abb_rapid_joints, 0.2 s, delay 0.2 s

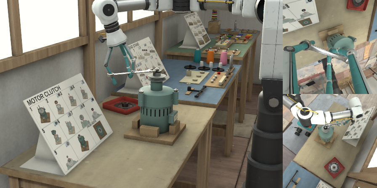R joints 92 19 -96 60 -86 105 1, 574 -106 280, -26 -21 -94, -72 -61 33, 39, tips 0 -67 200, 3 2 199, -7 0 198. Torso joints 405. Base. Camera 59 1417 696, 28 -91 -29, -96 -29 1
MoveAbsJ [92.4,19.5,-96.2,60.5,-85.6,105.1,0.5], vmax, fine, tool0;
g_MoveTo 39.3;
Set_thumb [0.0,-66.9,199.6];
Set_index [3.4,1.9,198.9];
Set_middle [-7.3,0.1,197.6];
Set_torso [404.9];
Set_base [0.0,0.0,0.0];

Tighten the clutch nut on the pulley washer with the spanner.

MoveAbsJ [92.4,20.8,-96.2,63.2,-85.7,105.0,0.5], vmax, fine, tool0;
g_MoveTo 24.3;
Set_thumb [0.0,-65.5,199.3];
Set_index [-0.1,1.9,197.9];
Set_middle [-3.9,-0.8,196.4];
Set_base [-0.2,-0.2,0.0];
